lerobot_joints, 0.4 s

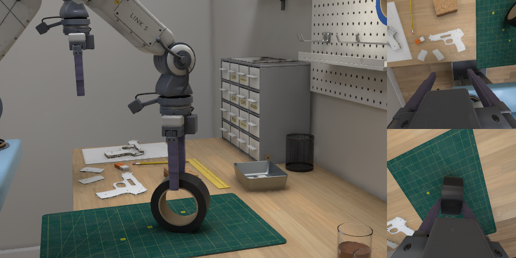R joints -15 29 103 0 48 40, 695 -74 108, 0 0 -100, -43 -90 0, 48. L joints 16 -13 123 0 70 -16, 518 254 266, 0 0 -100, 0 -100 0, 80. Torso joints 598. Camera 505 -1028 409, 23 95 -20, 97 -23 -2
{"right_j1.pos": -14.9, "right_j2.pos": 28.8, "right_j3.pos": 103.0, "right_j4.pos": 0.2, "right_j5.pos": 48.4, "right_j6.pos": 40.0, "right_grip.pos": 60, "left_j1.pos": 16.1, "left_j2.pos": -12.8, "left_j3.pos": 122.9, "left_j4.pos": 0.0, "left_j5.pos": 69.9, "left_j6.pos": -16.1, "left_grip.pos": 100, "t1.pos": 597.9}

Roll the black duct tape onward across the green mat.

{"right_j1.pos": -26.8, "right_j2.pos": 20.7, "right_j3.pos": 123.1, "right_j4.pos": -25.8, "right_j5.pos": 29.0, "right_j6.pos": 73.6, "right_grip.pos": 56, "left_j1.pos": 16.0, "left_j2.pos": -12.7, "left_j3.pos": 122.8, "left_j4.pos": 0.0, "left_j5.pos": 69.9, "left_j6.pos": -16.0, "left_grip.pos": 100, "t1.pos": 597.3}
